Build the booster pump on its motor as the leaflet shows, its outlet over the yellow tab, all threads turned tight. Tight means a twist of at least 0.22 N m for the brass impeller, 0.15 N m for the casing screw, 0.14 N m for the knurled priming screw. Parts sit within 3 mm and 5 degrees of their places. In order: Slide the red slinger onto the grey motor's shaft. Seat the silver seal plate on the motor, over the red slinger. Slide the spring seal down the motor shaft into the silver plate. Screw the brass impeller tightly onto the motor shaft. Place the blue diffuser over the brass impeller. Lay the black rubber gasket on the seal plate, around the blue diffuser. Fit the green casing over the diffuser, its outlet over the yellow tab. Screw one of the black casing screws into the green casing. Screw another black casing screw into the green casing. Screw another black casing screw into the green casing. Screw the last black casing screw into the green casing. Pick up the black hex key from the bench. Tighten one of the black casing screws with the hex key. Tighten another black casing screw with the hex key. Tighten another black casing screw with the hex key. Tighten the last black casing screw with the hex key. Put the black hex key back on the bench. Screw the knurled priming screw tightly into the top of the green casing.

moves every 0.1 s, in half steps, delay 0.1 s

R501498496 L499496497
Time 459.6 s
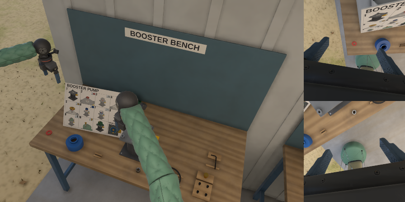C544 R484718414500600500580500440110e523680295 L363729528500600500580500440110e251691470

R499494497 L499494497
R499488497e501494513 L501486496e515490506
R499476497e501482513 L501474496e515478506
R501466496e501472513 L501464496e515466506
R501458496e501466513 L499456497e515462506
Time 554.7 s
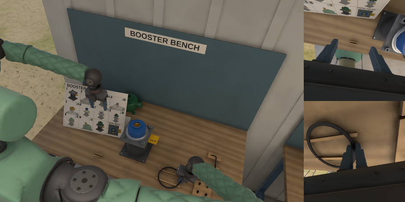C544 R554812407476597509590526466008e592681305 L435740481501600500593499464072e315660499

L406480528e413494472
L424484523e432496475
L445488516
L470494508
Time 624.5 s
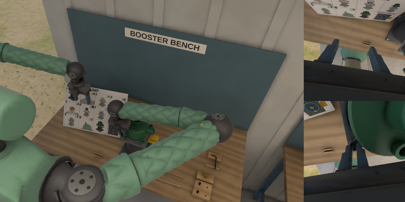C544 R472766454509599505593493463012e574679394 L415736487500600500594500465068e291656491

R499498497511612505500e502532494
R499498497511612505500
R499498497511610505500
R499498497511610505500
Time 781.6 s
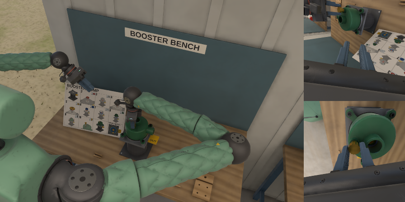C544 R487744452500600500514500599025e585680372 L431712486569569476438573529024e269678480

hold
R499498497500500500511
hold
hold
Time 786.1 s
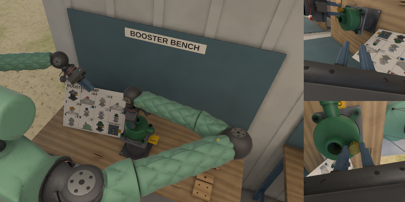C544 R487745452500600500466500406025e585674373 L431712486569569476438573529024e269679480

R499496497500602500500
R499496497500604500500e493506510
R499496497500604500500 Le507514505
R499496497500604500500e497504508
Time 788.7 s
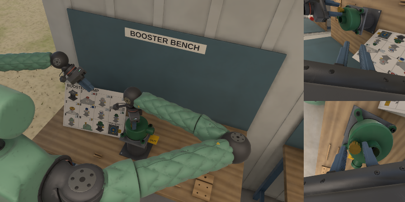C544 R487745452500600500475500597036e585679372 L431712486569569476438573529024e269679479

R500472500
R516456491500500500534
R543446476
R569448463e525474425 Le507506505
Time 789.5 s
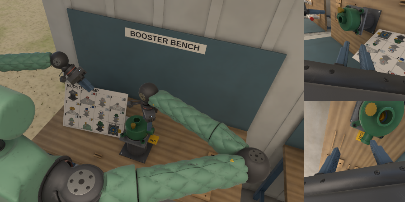C544 R508729442500600500475500597070e591672350 L431712486569569476438573529024e269679479

R598464453
R584468458
R562474470
R535482481
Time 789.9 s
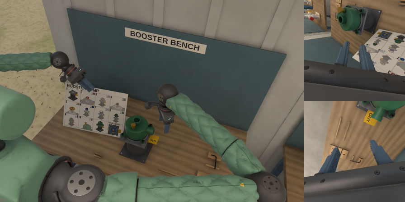C544 R528723433499600500475500597070e593671327 L431712486569569476438572529024e269679480

R513490492
hold
hold
hold
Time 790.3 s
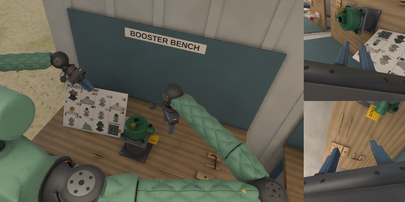C544 R531721432500600500475500597070e593671322 L431712486569569476438573529024e269679480

hold
hold
R495494497
hold
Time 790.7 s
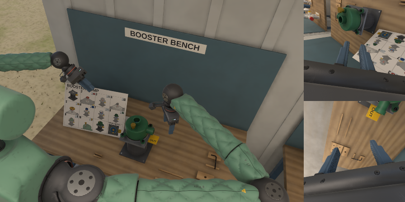C544 R531721431500600500475500597070e593670322 L431712486569569476438572529024e269679480

R496496499
hold
hold
hold
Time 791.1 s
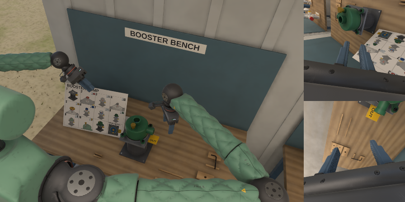C544 R531721432500600500475500597070e593670322 L431712486569569476438572529024e269679480

hold
hold
hold
hold
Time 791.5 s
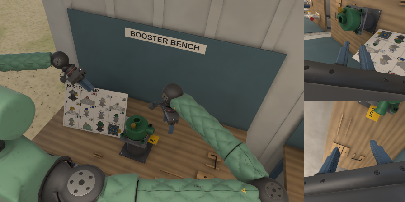C544 R531721432500600500475500597070e593670322 L431712486569569476438572529024e269679480

hold
hold
hold
hold
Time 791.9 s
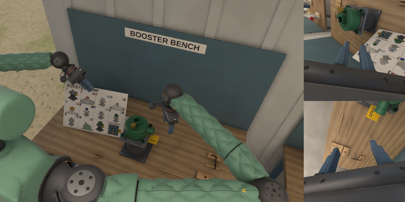C544 R531721432500600500475500597070e593670322 L431712486569569476438572529024e269679480

done
